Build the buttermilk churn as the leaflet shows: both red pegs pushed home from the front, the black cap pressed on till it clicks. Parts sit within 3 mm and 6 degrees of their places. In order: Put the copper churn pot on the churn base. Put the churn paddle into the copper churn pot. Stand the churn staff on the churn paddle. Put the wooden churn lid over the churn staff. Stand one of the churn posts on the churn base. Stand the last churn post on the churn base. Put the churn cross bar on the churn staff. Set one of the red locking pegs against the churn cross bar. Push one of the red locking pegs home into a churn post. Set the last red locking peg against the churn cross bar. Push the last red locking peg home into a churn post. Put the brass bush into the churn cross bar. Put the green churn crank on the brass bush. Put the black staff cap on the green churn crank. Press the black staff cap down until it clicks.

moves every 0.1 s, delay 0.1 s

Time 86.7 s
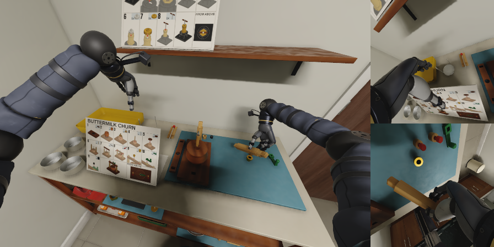C539 R582621348429543444566569470017t516530624i524562626m507562625r490542556l478542551e611566305 L448562363500600500516500401096t515512623i521394624m504394625r487393622l472396602e397551292

R489492481487513503500e508492493
R488493481487513503500e509496491
R488493481487513504500e510500490
R486494482487513504500
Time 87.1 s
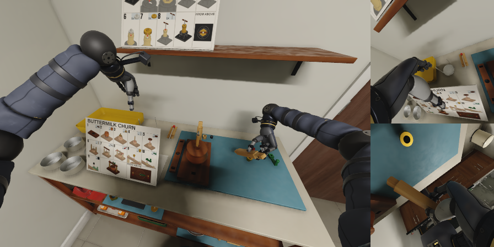C539 R577617341418531451556564447017t516530624i524562626m507562626r490542556l478542551e615562302 L448562363500600500516500401096t515512623i521394624m504394625r487393622l472396602e397551292

R483494484487513503500
R479495486487513503500
R475497488487513503500
R470499491487513503500
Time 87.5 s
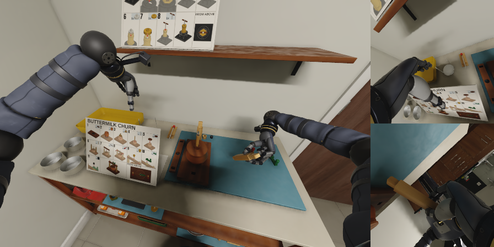C539 R567614334408517466538551423017t516530624i524562626m507562626r490542556l478542551e619564297 L448562363500600500516500401096t515512623i521394624m504394625r487393622l472396602e397551292

R466499494488514504500
R462501497488514504500
R458502499487513503500
R454503501487513503500e494506506
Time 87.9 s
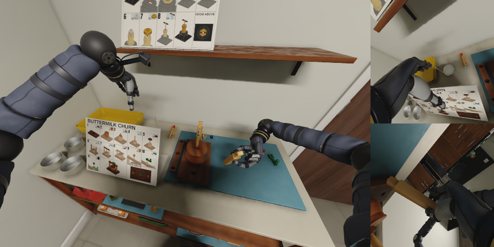C539 R551614332402508483519536409017t516530624i524562626m507562626r490542556l478542551e620567295 L447562363500600500516500401096t515512623i521394624m504394625r487393622l472396602e397551292

R452504502488513503500e494512504
R452504502488514503500e496525498
R452504501487514503500e495534495
R454503502488513503500e493535495
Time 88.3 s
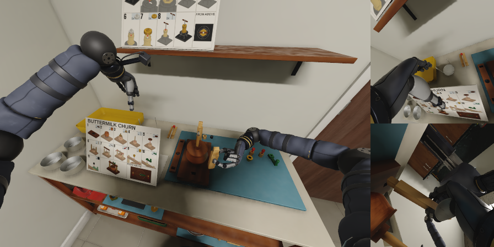C539 R531615333400502502498517401017t516530624i524562626m507562626r490542556l478542551e618573296 L448563363500600500516500401096t515512623i521394624m504394625r487393622l472396602e397551292

R455503502489513503500e491532496
R464506502491510503500e491526496
R479510501495506502500
R491510500498503501500
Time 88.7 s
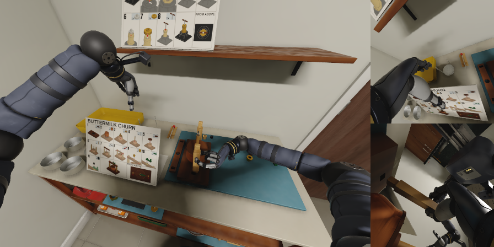C539 R515617334401500517483502401017t516530624i524562626m507562626r490542556l478542551e614587295 L448562363500600500516500401096t515512623i521394624m504394625r487393622l472396602e397551292

R497505500
hold
R500500500
hold
R500500500501500500500
R501501500501499501500
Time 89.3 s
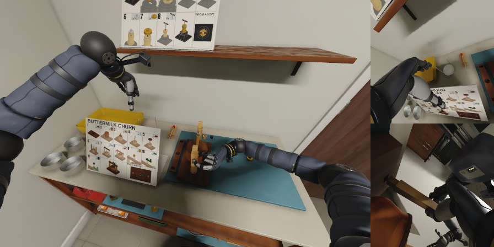C539 R512619334402500520480500402017t516530624i524562626m507562626r490542556l478542551e613589295 L448563363500600500516500401096t515512623i521394624m504394625r487393622l472396602e397551292

R501503500
R500507499
R499510499
R500511500
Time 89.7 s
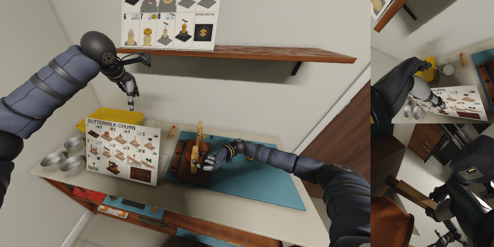C539 R513620334402499519481500402017t516530624i524562626m507562626r490542556l478542551e612590295 L448563363500600500516500401096t515512623i521394624m504394625r487393622l472396602e397551292

R500510500
R500510500
R500508500
hold
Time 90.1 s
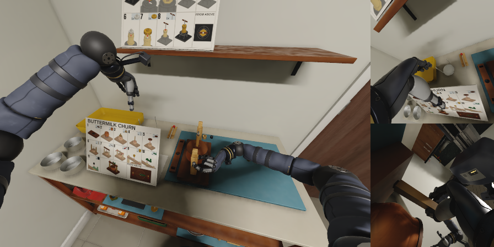C539 R512626334402499519481500402017t516530624i524562626m507562626r490542556l478542551e610592295 L448563363500600500516500401096t515512623i521394624m504394625r487393622l472396602e397551292

hold
hold
Lr500502500
Li501500500m501500500r500520501l501508504
Li502500500r501552487l503537506
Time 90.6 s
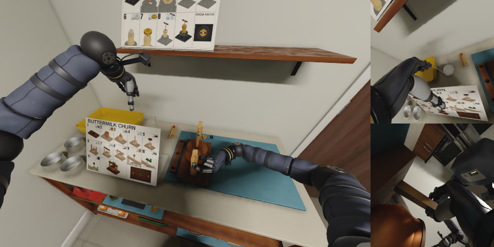C539 R512626334402499519481500402017t515530624i524562626m507562626r490542556l478542551e610593295 L448563364500600500516500401096t515512623i521394624m504394625r487394622l472396602e397551292

Li502500500m502500500r502562457l507561486
Lr502541447l506553460
Ll504526456
Lr501501488l500503474
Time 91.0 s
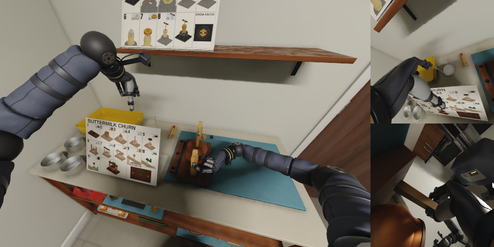C539 R513626334402499519481500402017t515530624i524562626m507562626r490542556l478542551e610593295 L448563363500600500516500401096t515512623i523394624m506394625r490460575l479461579e397551292

Lr500500498l500500492
Rt501510497i499494498m499495498r500501500 Lt500496501i501507501m500504500r500500497l501499495
Rt500503499i500498499m500498499r500501500 Lt500488501i501515501m500512500
Rt500499500i500501500m500501500r500499500 Li500514501m500512500
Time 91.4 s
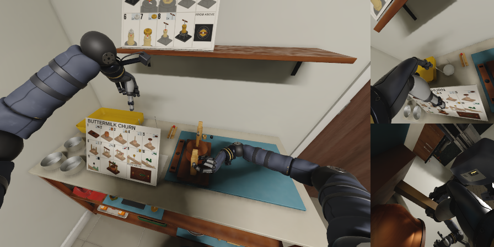C539 R513626334402499519481500402018t515529624i524562626m507562626r490543556l478542551e610593295 L448563364500600500516500401096t515510624i524399625m506396625r490460568l479461561e397551292

Rt500498500i500502500m500502500r500499500 Lt500487500i500511500m500512500l500500499
Rt500497500i500504500m500504500 Lt500488500i500511500m500512500
Rt500496500i500504500m500504500 Lt500487500i500511500m500512500
Rt500496500i500507500m500506500r500500503l500499501 Lt500489500i500504500m500512500
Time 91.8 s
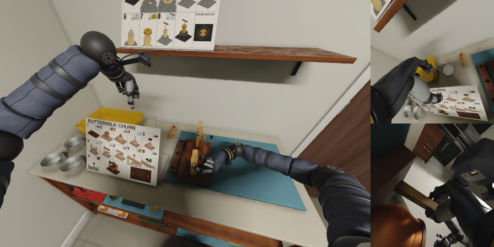C539 R513627334402499519481500402024t515526624i524565626m507565626r490542556l478542551e610593295 L448563363500600500516500401063t515493624i524416626m506413625r490460566l479461560e397551292

Rr500499504l501498505 Lt500496500i500504500m500505500
Rr500499507l500499504 Lt500497500i500503500m500504500
Ri499500500l500499503 Lt500498500
Rr500499504l500500502 Lt500487499i499507499m500507499r500499498l500500498
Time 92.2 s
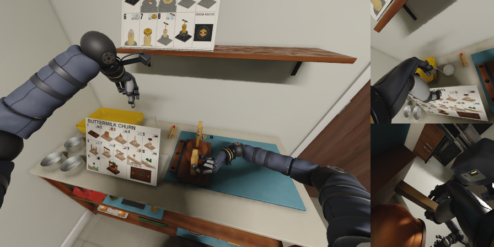C539 R513627334402499519481500402032t515523624i524571626m507570626r490541562l478540555e610593295 L448563363500600500516500401049t515486624i524422626m506422625r490460566l479461560e397551292

Rr500500502 Lt500497500i500502500m500502500r500499500l501500500
Rr500500502l500500502 Lt500502500i500499500m500499500
Lr500500501l500500501
Rl500500502 Lt500503500
